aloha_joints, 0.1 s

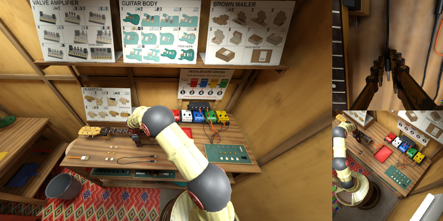R joints -34 28 33 79 0 40 -56, 547 353 36, 0 0 -100, -100 -1 0, 12. Torso joints 246. Base. Camera 61 189 899, 70 -8 -71, -11 -99 1
[-0.598, 0.486, 0.575, 1.383, 0.000, 0.690, -0.982, 0.09, 0.246, 0.000, 0.000, 0.000]

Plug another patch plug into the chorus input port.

[-0.590, 0.409, 0.542, 1.412, -0.005, 0.770, -0.758, 0.00, 0.246, 0.000, 0.000, 0.000]
